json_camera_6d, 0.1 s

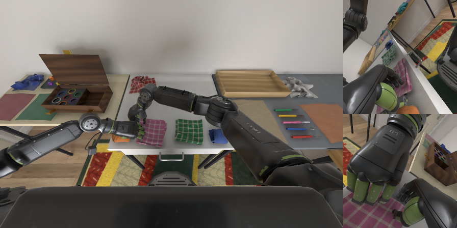R -174 49 641, 13 62 77, -99 7 11, 28, tips 15 25 124, 21 69 125, 4 68 125, -12 67 122, -28 69 109. L -178 122 587, 12 43 90, -99 5 11, 28, tips 15 -25 125, 21 -68 125, 4 -69 125, -12 -68 122, -28 -71 109. Base. Head 0 55. Camera 1363, 0 -57 -82
{"right": {"position": [-0.174, 0.049, 0.641], "rotation": [-0.016, 0.778, -0.628, -0.992, 0.067, 0.107], "gripper": 0.028, "thumb": [0.015, 0.025, 0.124], "index": [0.021, 0.069, 0.125], "middle": [0.004, 0.068, 0.125], "ring": [-0.012, 0.067, 0.122], "little": [-0.028, 0.069, 0.109]}, "left": {"position": [-0.178, 0.122, 0.587], "rotation": [-0.005, 0.902, -0.431, -0.992, 0.048, 0.113], "gripper": 0.028, "thumb": [0.015, -0.025, 0.125], "index": [0.021, -0.068, 0.125], "middle": [0.004, -0.069, 0.125], "ring": [-0.012, -0.068, 0.122], "little": [-0.028, -0.071, 0.109]}, "base": [0.000, 0.000, 0.000], "head": [-0.002, 0.961]}

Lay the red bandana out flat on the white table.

{"right": {"position": [-0.179, 0.044, 0.637], "rotation": [-0.011, 0.777, -0.629, -0.998, 0.033, 0.058], "gripper": 0.029, "thumb": [0.015, 0.025, 0.124], "index": [0.021, 0.069, 0.125], "middle": [0.004, 0.068, 0.125], "ring": [-0.012, 0.069, 0.122], "little": [-0.027, 0.071, 0.110]}, "left": {"position": [-0.183, 0.118, 0.582], "rotation": [-0.006, 0.902, -0.432, -0.998, 0.021, 0.059], "gripper": 0.028, "thumb": [0.015, -0.026, 0.124], "index": [0.021, -0.069, 0.125], "middle": [0.004, -0.069, 0.125], "ring": [-0.013, -0.068, 0.122], "little": [-0.028, -0.071, 0.109]}, "base": [0.000, 0.000, 0.000], "head": [-0.004, 0.961]}
